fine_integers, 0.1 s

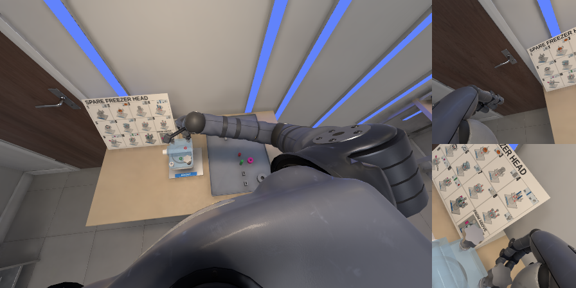R 485 -78 212, 0 0 -100, 99 13 0, 26, tips 15 26 124, 23 67 125, 6 67 125, -10 42 56, -22 41 51. L 414 449 536, 0 0 -100, -100 0 0, 96, tips 15 12 123, 21 -106 124, 4 -106 125, -13 -107 122, -28 -104 102. Base. Head -29 62. Camera 106 -31 791, 41 -22 -89, -48 -88 0
48487,-7754,21193,20663,23641,-3,2633,1500,2600,12415,2348,6731,12549,604,6733,12525,-1040,4200,5620,-2191,4148,5099,41438,44855,53592,22211,-22215,0,9600,1502,1197,12309,2111,-10565,12424,396,-10619,12530,-1256,-10691,12154,-2816,-10437,10222,0,0,0,-5030,10886

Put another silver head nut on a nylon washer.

48540,-7878,21282,20664,23630,1,1144,1611,4051,12025,2256,5967,12371,632,6044,12325,-1062,4222,5607,-2125,4067,5161,41448,44843,53593,22213,-22218,-2,9600,1502,1197,12309,2111,-10565,12424,396,-10618,12530,-1256,-10691,12154,-2816,-10437,10222,0,-15,-1,-5020,10883
